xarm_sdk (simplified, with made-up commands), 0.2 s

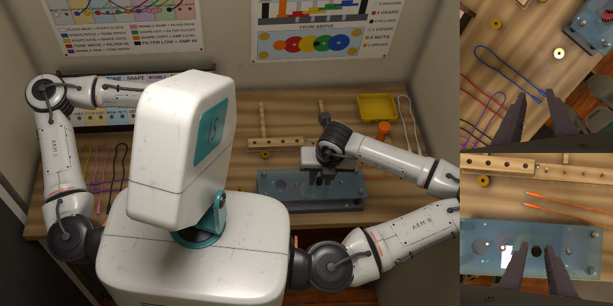R 383 -249 95, 20 1 -98, 8 -100 0, 30. L 360 60 148, 0 0 -100, -57 -83 0, 36. Base. Camera -299 -128 1178, 56 10 -82, 13 -99 -3
right.set_servo_cartesian([383.1, -249.4, 94.9, 179.8, -11.8, 4.5])
right.set_gripper_position(199)
left.set_servo_cartesian([360.1, 59.6, 148.1, 179.9, -0.2, -34.4])
left.set_gripper_position(236)
base.move(0.0, 0.0, 0.0)

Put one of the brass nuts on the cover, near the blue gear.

right.set_servo_cartesian([383.1, -249.4, 97.4, 179.9, -11.7, 4.5])
left.set_servo_cartesian([360.1, 59.7, 148.1, 179.9, -0.2, -34.4])
